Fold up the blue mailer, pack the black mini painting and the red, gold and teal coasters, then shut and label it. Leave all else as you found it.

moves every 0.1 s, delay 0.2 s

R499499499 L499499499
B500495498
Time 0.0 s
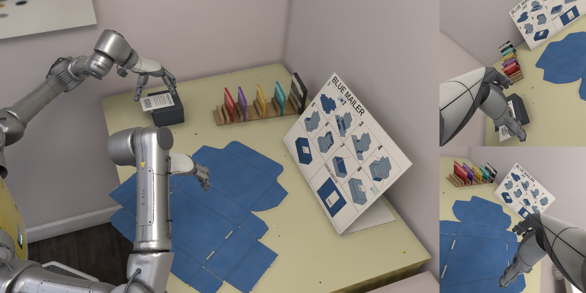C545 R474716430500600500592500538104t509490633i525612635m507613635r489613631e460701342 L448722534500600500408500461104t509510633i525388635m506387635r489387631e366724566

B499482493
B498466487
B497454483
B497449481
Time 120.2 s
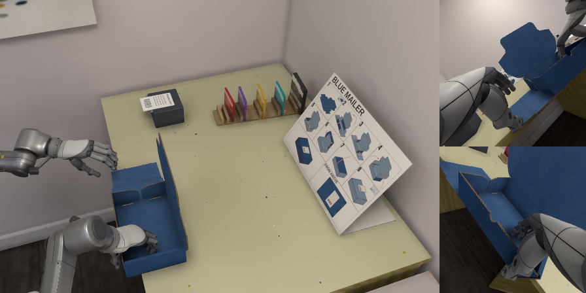C545 R440763409495600496577506563078t511504634i525597636m507597635r489599631e410718307 L411752477563578496422563505061t512488634i525410635m506411635r489410631e274730478

Ri500504500
L500504501500500499500
Ri500504500m501505502 L500511504500500496500
L500521508500500493500
Rm502506502 L502529511500500492500
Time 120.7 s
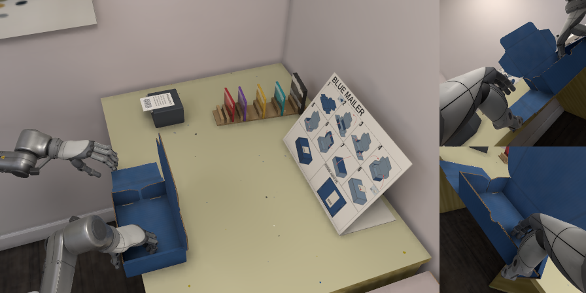C545 R440763409495600496577506564078t511504634i525598636m506598635r489599631e410718307 L411754478565576496424565505061t512488634i525410635m506411635r489410631e273730477

L508529512499500492500
L516520511499500494500
Ri500504500 L519508509500500497500
L517495506
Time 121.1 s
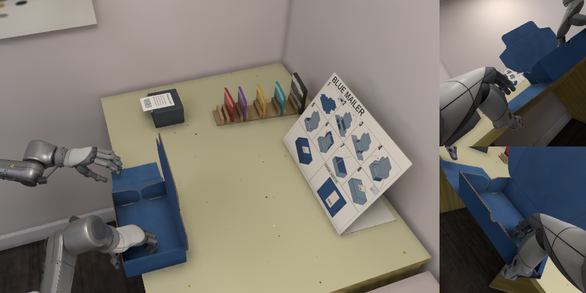C545 R440763409495600496577506563078t511504634i525598636m506598635r489599631e410718307 L415764482573569495432573504061t512488634i525410635m506411635r489410631e277732476

Ri500505499 L512485502
Rm502507502 L506476500
L503472498t500499500
Ri500501500 L503469495
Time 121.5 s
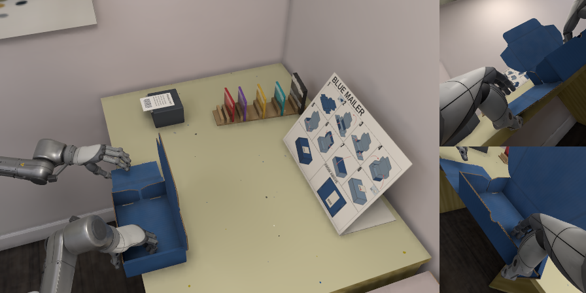C545 R440763409495600496577506563079t511504634i525599635m506598635r489599631e410718307 L420760484573568496432573504062t512489634i525410635m506411635r489410631e282733477

Ri500497501 L506468491
Ri500496501m501508503 L508467487t500498500
Rm501508502 L510468482t500497500
Ri500496500m501509502 L510471478
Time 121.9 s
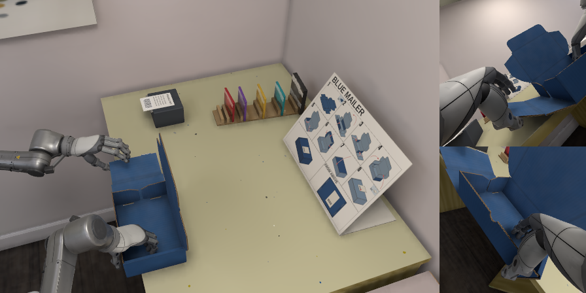C545 R440763409496600495577506563080t511504634i525602635m507598635r489599631e410718308 L422748481573568496432573504063t512490634i525410635m506411635r489410631e282733479

L512475473499500500500t501496500
Ri500496500 L513480469498500500500
L514485467496500501500t501496500
Rm502510502 L516490466494500502500
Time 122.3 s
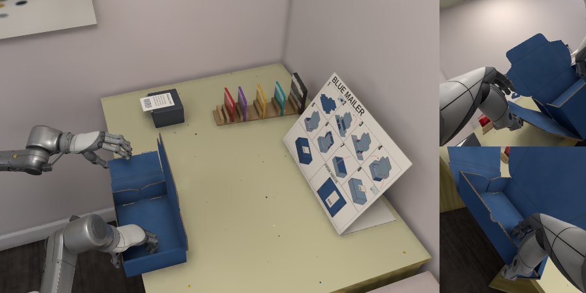C545 R440763409496600496577506563078t511504634i525599635m506598635r489599631e410718308 L426736470573569495431573503062t512489634i525410635m506411635r489410631e288737472

L517494468491500503500t500497501
L516497471489501503500
L512499478490501502500
L507500486492500502500
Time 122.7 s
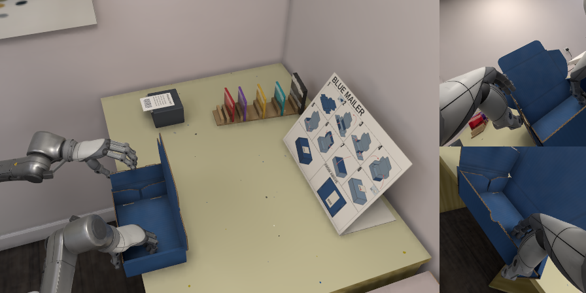C545 R440763409495600496577506563078t511504634i525598635m507598635r489599631e410718308 L433733456570570487429570495061t512488634i525410635m506411635r489410631e297741463

Rm501511502 L504500492495500501500
Ri499500500
Lt500499499
hold
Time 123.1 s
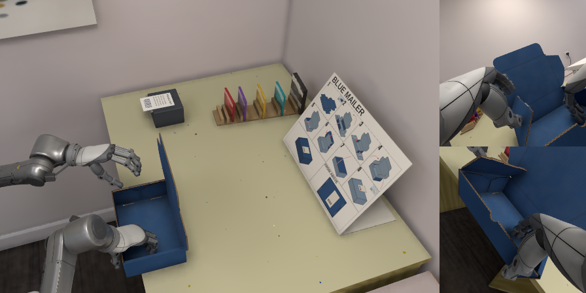C545 R440763409496600496577506563078t511504634i525598635m507598635r489599631e410718308 L435732452568571481427568490060t512486635i525410635m506411635r489410631e300741460

hold
L500503500498498502500
Ri500500501 L499504501497496505500t500501500e502501494
Rm502512503 L498506502496493509500e504501494
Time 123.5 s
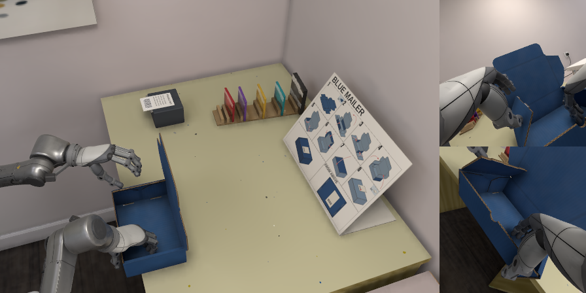C545 R440763409495600496577506563078t511504634i524598635m506598635r489599631e410718308 L435733452568571481427567489059t513486634i525410635m506411635r489410631e300742459

L498508503495491512500t499503500e508501494
Ri501501500m502512502 L498510504494489514500t499505500e511501498
L498511504493489515500t499504500i500502500m500502500r500502500e514501507
Ri500501499 L499510505494491515500e517499519
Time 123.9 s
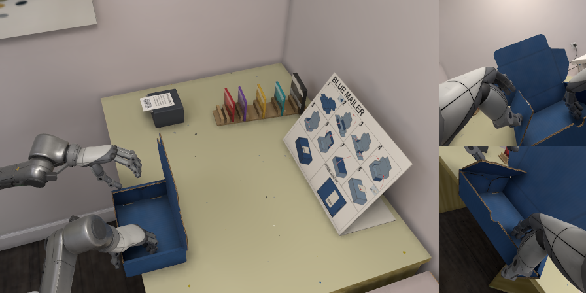C545 R440763409496600496577506563078t511504634i525598636m507598636r489599631e410718308 L434735453558580483419554476056t513483633i525410635m506411635r489410631e304742458

L500509506494496515500t499506501
Rm501512501 L501508506494502515500
L501507505495508514500t500502501i500502500m500501500r500502500
L502505505497513512500i500501500r500504500
